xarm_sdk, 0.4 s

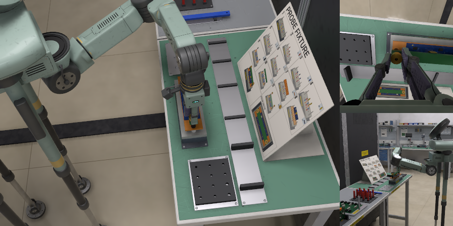R 534 -323 929, 0 0 -100, 29 96 0, 23. Camera 201 -952 1918, 23 55 -81, 89 -45 -6
arm.set_servo_cartesian([534.0, -322.8, 928.8, -180.0, -0.1, 163.3])
arm.set_gripper_position(163)

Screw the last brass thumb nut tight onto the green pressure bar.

arm.set_servo_cartesian([535.2, -322.5, 927.8, -179.8, 0.0, 112.2])
arm.set_gripper_position(1)
